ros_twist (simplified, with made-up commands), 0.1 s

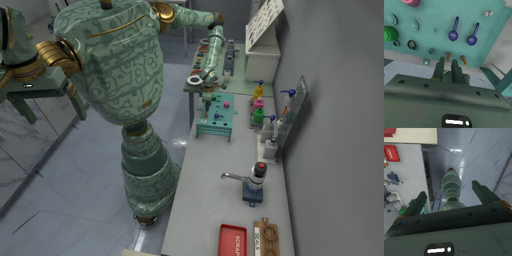R 279 -361 522, 0 0 -100, -72 -69 0, 110. L 250 323 75, 1 1 -100, 49 -87 0, 18. Base. Camera 782 -453 880, -44 53 -72, 78 63 -1

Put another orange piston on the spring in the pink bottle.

right_twist: {linear: {x: 0.000, y: 0.000, z: 0.000}, angular: {x: 0.00, y: 0.00, z: 0.00}}
right_gripper: {position: 0.110}
left_twist: {linear: {x: -0.004, y: -0.011, z: -0.009}, angular: {x: 0.00, y: 0.00, z: 0.00}}
left_gripper: {position: 0.018}
cmd_vel: {linear: {x: 0.000, y: 0.000}, angular: {z: 0.00}}
